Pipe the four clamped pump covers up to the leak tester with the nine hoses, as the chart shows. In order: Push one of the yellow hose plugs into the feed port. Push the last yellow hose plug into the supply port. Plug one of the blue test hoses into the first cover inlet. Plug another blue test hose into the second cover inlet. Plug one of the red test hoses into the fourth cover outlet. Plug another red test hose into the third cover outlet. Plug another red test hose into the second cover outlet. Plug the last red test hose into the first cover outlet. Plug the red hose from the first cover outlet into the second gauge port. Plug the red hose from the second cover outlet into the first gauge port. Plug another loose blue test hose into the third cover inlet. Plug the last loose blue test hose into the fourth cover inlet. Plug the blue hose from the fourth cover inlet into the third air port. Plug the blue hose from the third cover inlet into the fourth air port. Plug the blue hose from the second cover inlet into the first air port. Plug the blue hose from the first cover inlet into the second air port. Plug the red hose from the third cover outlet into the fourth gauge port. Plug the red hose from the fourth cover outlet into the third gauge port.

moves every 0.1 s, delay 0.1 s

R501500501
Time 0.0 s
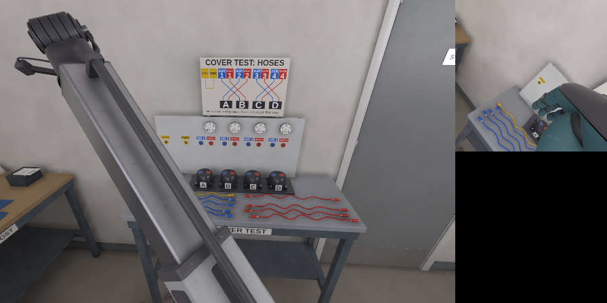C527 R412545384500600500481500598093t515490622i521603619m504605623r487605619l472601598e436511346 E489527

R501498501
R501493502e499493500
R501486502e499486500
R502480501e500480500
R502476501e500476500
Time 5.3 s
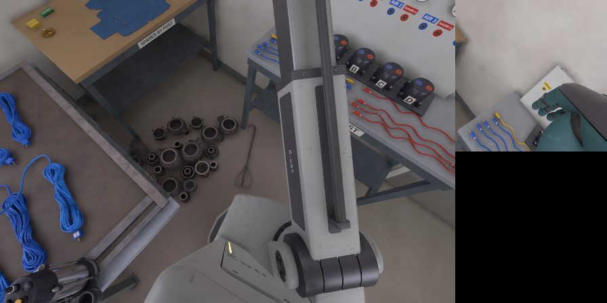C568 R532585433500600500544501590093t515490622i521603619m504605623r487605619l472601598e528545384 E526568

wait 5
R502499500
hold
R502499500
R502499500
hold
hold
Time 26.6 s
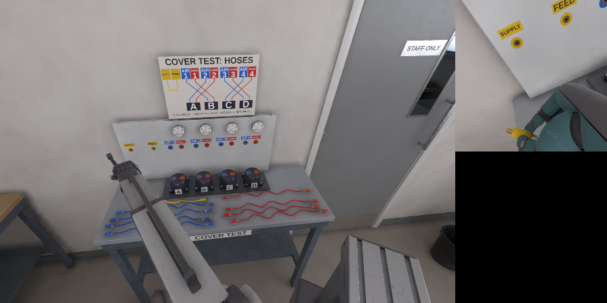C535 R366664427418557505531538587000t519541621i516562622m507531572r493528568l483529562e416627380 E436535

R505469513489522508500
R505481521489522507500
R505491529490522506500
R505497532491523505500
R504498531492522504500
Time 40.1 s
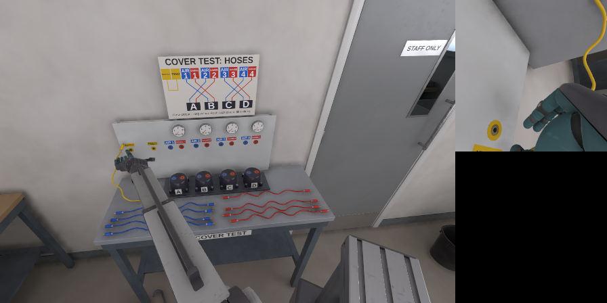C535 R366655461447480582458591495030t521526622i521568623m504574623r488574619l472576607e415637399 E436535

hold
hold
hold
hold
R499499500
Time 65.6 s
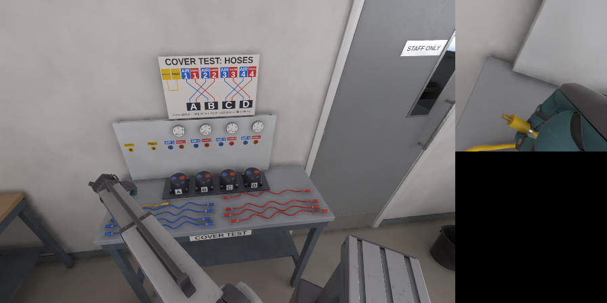C535 R367700430484599501527503596008t524543619i521559622m504574623r487575619l472576607e389645385 E436535

R505513501501499496500
R505514501
R504513501500500499500
R502508500
hold
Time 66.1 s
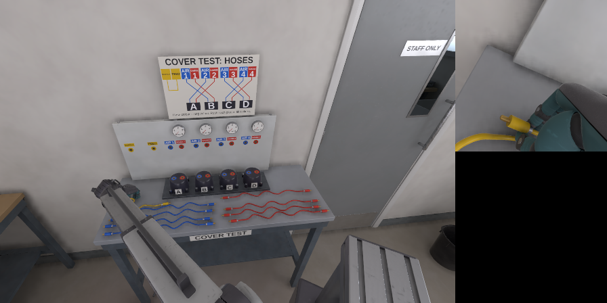C535 R369706430490599502526500597007t524544619i521558622m504574623r487575619l472576607e389652384 E436535

R500501500
hold
hold
hold
hold
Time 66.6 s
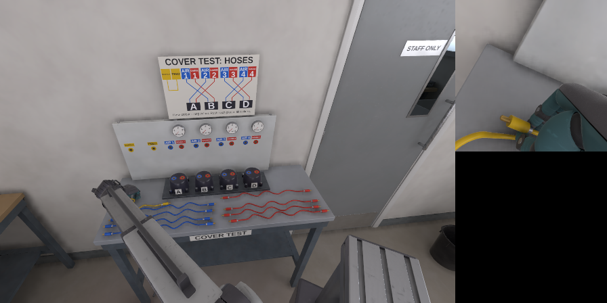C535 R370706430490599502526500597006t524544619i521557622m504574623r487575619l472576607e389652384 E436535

R497493504501500501500
R494486508502500503500
R492484513502500504500
R492486516502501504500
R492491521502501503500
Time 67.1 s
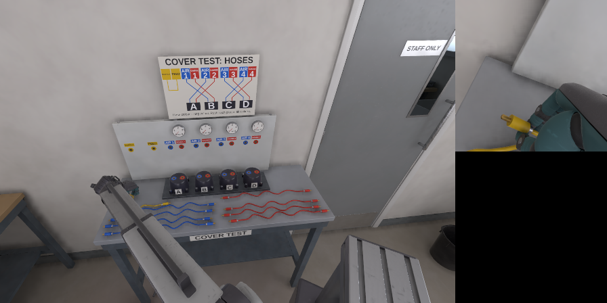C535 R367701434486599504526499597006t524544619i521557622m504574623r487575619l472576607e389649386 E436535

R492496524502501503500
R493502524501501503500
R495506522
R497510517500501502500
R498512512
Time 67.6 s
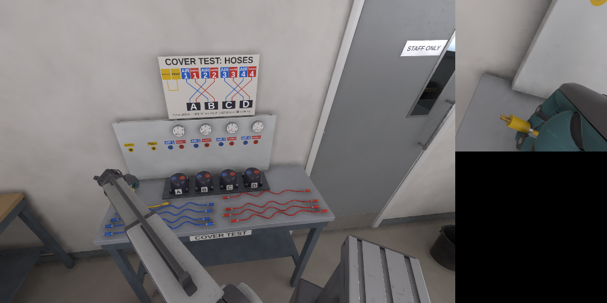C535 R363701445481598506528499596006t524545619i521557622m504574623r487575619l472576607e386649396 E436535

R499513509500501501500
R499512507499501500500
R499508505
hold
hold
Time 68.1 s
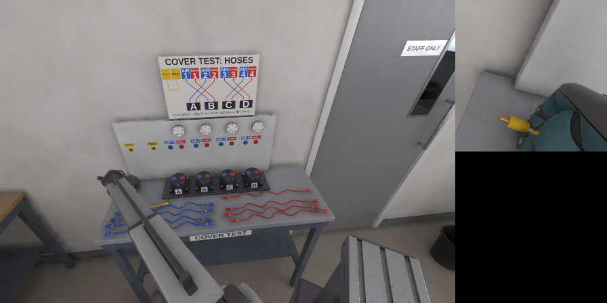C535 R363706449480598505529501596006t524545619i521557622m504574623r487575619l472576607e385653401 E436535

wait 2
Rt500490503i500503501m500505500r500507500l500505499
Rt504488502i499503501r500508501l502505499
Rt507484503i499503501m500506500r500508500l502505499
Rt507484502i499503500m500506500r500507500l501505499
Rt499486501i500503500m500506500l500505499
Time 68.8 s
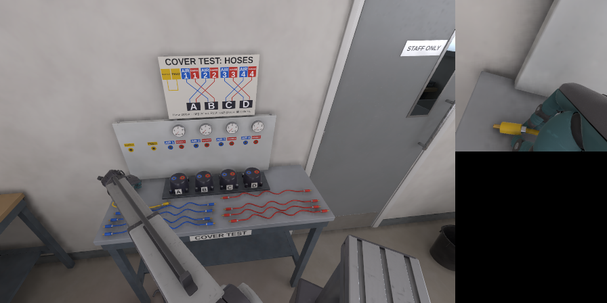C535 R363706449480598506529500596021t527534621i521560622m504579623r487582620l474581607e385654401 E436535

Rt494489500i500503500m500506500l499505499
Rt493490500i500503501l499505499
Rt495492499i500503500l499504499
Rt497495500i500503500l499504499
Ri500503500l499504498
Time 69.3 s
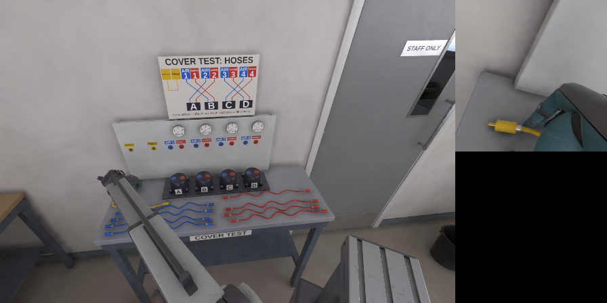C535 R363706449480598506529500596044t523517622i520565623m504586623r487586620l473588605e385654401 E436535

Ri500503500l499504498
Ri500503500
Ri500503500
Ri500503500
Ri500503500
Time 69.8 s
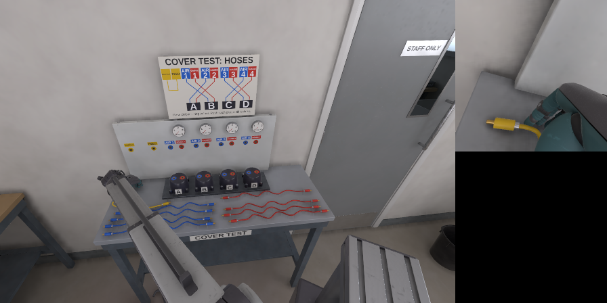C535 R363706449480598506529500596049t522514622i521569623m504586623r487586620l472593603e385654401 E436535

Ri500503500
Ri500503500
Ri500503500
Ri500503500
Ri500503500
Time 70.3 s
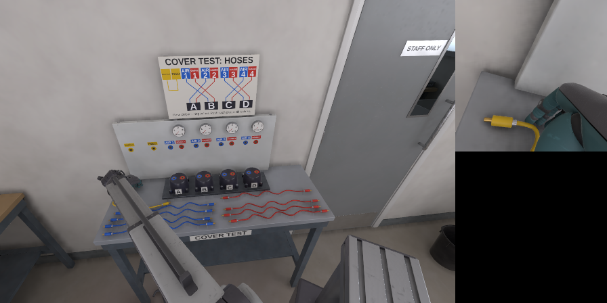C535 R363706449480598506529500596051t522514622i521574623m504586623r487586620l472593603e385654401 E436535

hold
hold
hold
R500494499501502502500
R501488498502503504500
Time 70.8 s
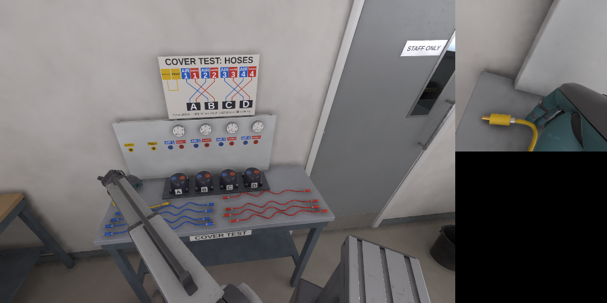C535 R363706449480598506529500596053t522514622i521577623m504586623r487586620l472593603e385654401 E436535

R501485498502504505500
R502485497502505505500
R503483495503506506500
R504481494503506507500
R505480493503506507500
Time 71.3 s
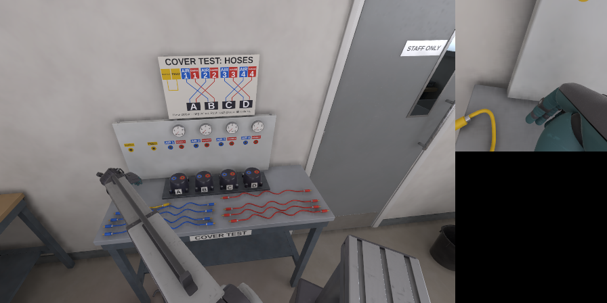C535 R364699448472595511537499593053t522514622i521577623m504586623r487586620l472593603e388648397 E436535

R505481492503506507500
R505484493502506506500
R504488495502504504500
R501493497501502502500
hold
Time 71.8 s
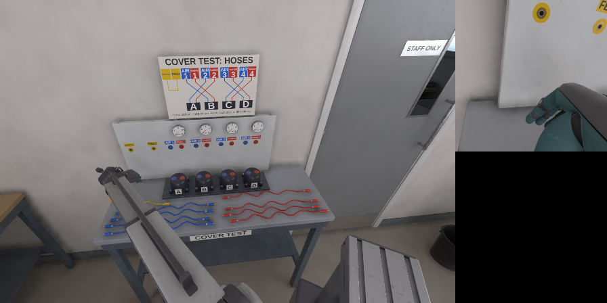C535 R366690445463591519546500589053t522514622i521577623m504586623r487586620l472593603e392642391 E436535

hold
R500500500500500500500
hold
hold
hold
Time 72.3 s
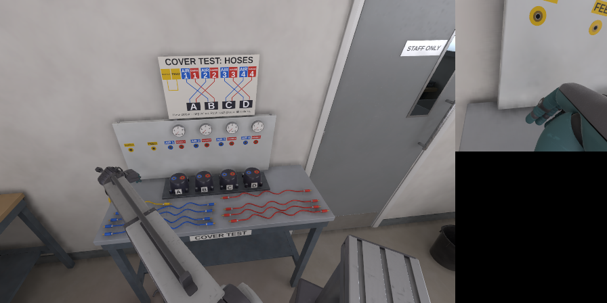C535 R366689444463591519546500589053t522514622i521577623m504586623r487586620l472593603e392642391 E436535

hold
hold
R509498498499498500500t493501500i494498500m502455473r502455478l504467501
R520496495497495500500t493504500i494494500m502450464r504445458l509443481
R532493492496492501500t494507500i495491500l510445466
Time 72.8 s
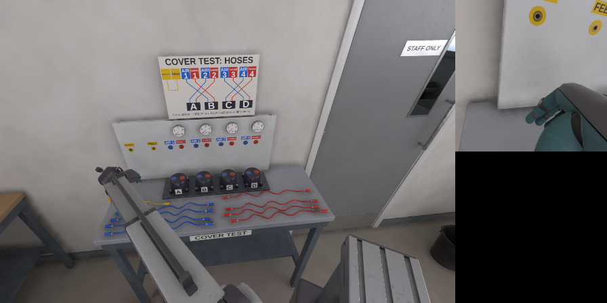C535 R367689444463591519546500589048t520514622i520577623m504577621r488577619l472587605e394642390 E436535

R539492490496490502500t498508500i499494500
R544491488497489502500t500507500i500494500r501497492
R547490487498489502500t500507500
R548490487499489502500i500498500
R548491487500489503500t500504499i500496500
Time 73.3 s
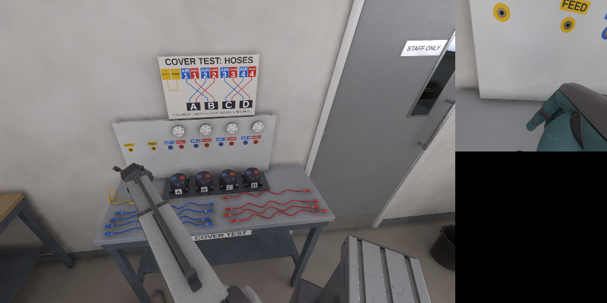C535 R385685439458591508531506595014t515523622i515568623m506536587r491531578l481532572e419636387 E436535

R547491487501490503500t500503499i500499500
R547490486503491503500i500501500
R547490486504492502500t500501500i500502500
R546493486505492502500
R540506489505491502500
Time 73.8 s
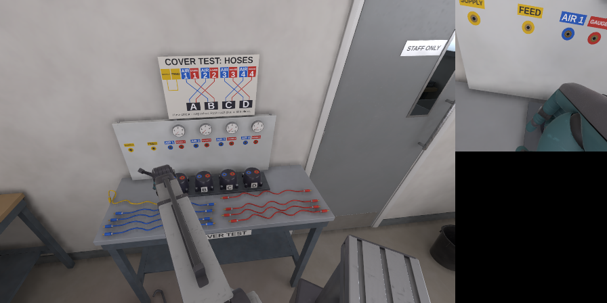C535 R413679431452588502512504599008t515528622i515566623m506536587r491531578l481532571e448633380 E436535

R531520492504490501500
R517533496502491500500
R505538499500492500500
R499533501500493500500
R499524501500495499500
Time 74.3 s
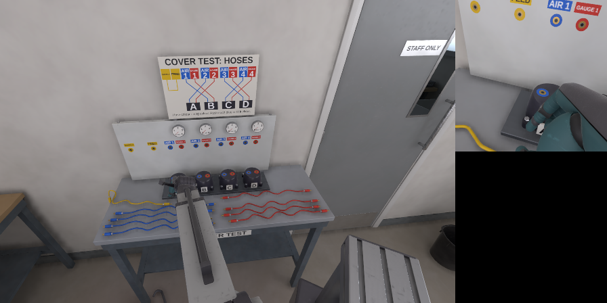C535 R426690427450586499495499600008t515528622i515566623m506536587r491531578l481532571e464644377 E436535

R499512500
hold
R499500500
hold
R498501500
R491504500499501498500
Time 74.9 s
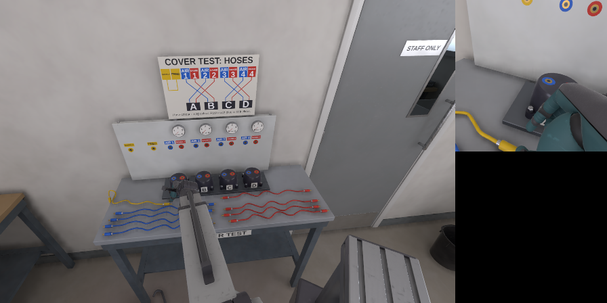C535 R427696427450587497491499600008t515528622i515566623m506536587r491531578l481532571e465649378 E436535

R484507500499503496500
R479509500499504494500
R476510499499504494500
R476510499499505494500
R478511499500505494500
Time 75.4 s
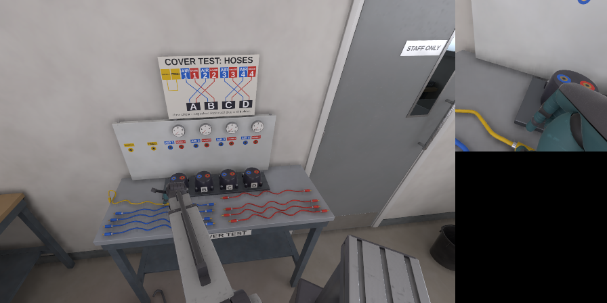C535 R418700427457590498497501600008t515528622i515566623m506536587r491531578l481532571e455650378 E436535

R483512499501503495500
R489513500501502497500
R495514500
R498513500
R500508500
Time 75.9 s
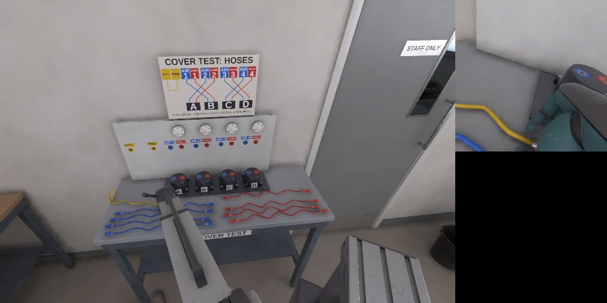C535 R412706426463593500502500600008t515529622i515566623m506536587r491531578l481532571e445655377 E436535

hold
hold
hold
R499503501500500501500t499502500
R499503501500500502500t499504500i500499500
hold
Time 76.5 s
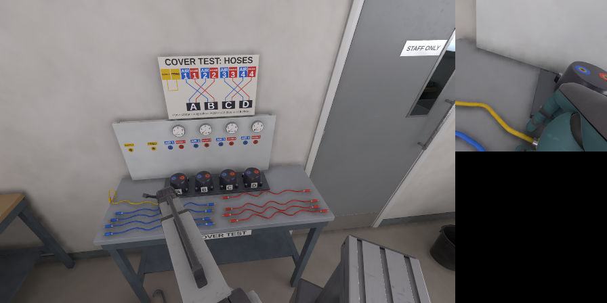C535 R412708427462593500501501600007t516529622i515566623m506536587r491531578l481532571e445656378 E436535

hold
Rt499504500i500499500
Ri500499500
Ri500498500
Rt498504500i500498500
Ri500497499
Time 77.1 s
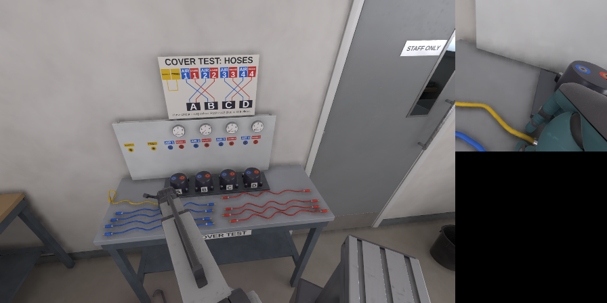C535 R412708427461592500502501600002t517534622i516564623m506536587r491531578l481532571e446656378 E436535

Ri500496499
Rt498503500i500498500
Rt498504500i499503501
Ri499503501
Rt498504500i500499500
